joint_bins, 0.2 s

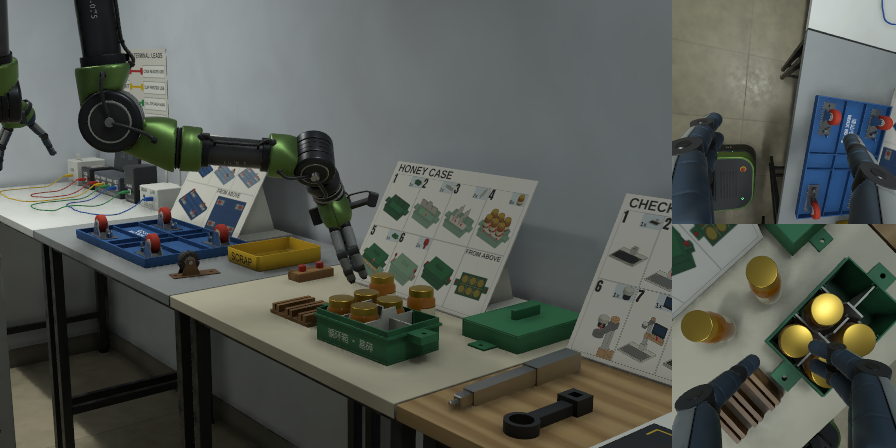R joints 31 -2 87 39 -64 82, 486 -406 119, 23 -23 -94, -67 -74 2, 53, tips 0 -35 146, 12 34 147, -12 35 147. L joints 75 10 92 46 -80 102, 301 691 248, 17 17 -97, 99 -2 17, 126, tips 0 75 145, 12 -74 147, -12 -74 147. Torso joints 788. Base. Camera -557 -1558 507, 64 74 -19, 76 -65 0

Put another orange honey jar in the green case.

113 143 109 129 132 126 108 128 128 128 128 128 128 128 128 128 128 128 128 128 128 128 255 128 128 128 128 128 128 128 128 128 128 128 128 128
